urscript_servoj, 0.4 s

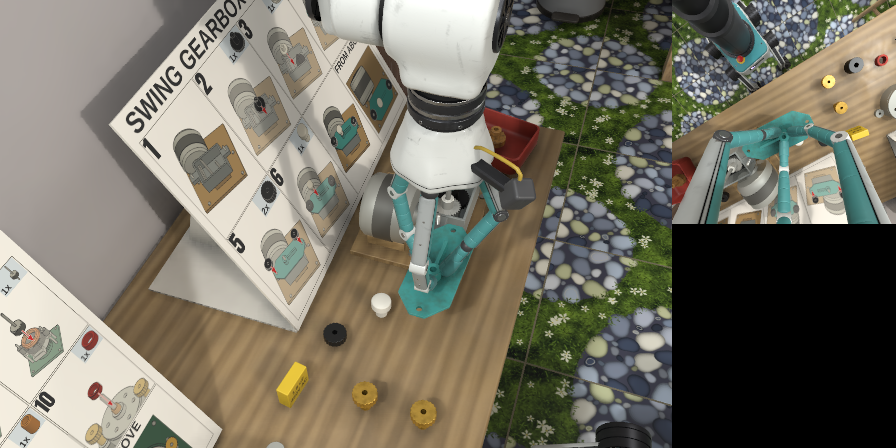R joints 116 28 -103 113 -76 80 -121, 414 -3 95, 0 1 -100, 93 38 1, 10, tips 0 -11 198, 10 6 199, -10 6 199. Torso joints 260. Camera 371 425 648, 21 -63 -75, -97 -24 -6
servoj([2.0321, 0.4904, -1.7989, 1.9671, -1.3192, 1.3960, -2.1077])
rq_move(240)
set_thumb([0.000, -0.011, 0.198])
set_index([0.010, 0.006, 0.199])
set_middle([-0.010, 0.006, 0.199])
set_torso([0.260])

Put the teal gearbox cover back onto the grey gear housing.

servoj([2.0757, 0.7555, -1.7911, 2.0554, -1.3012, 1.4928, -2.2671])
rq_move(255)
set_thumb([0.000, -0.002, 0.195])
set_index([-0.003, -0.002, 0.193])
set_middle([0.005, -0.003, 0.193])
set_torso([0.263])
